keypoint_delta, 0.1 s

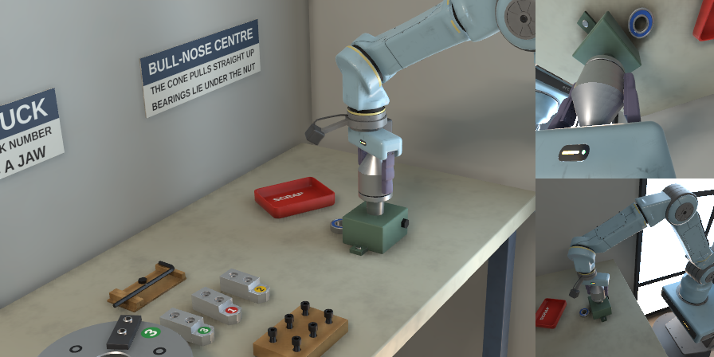R 142 567 1331, 0 100 0, -44 0 90, 57. Camera 680, -2 39 92, 100 5 0

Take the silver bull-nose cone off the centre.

R501494499495500508504500491
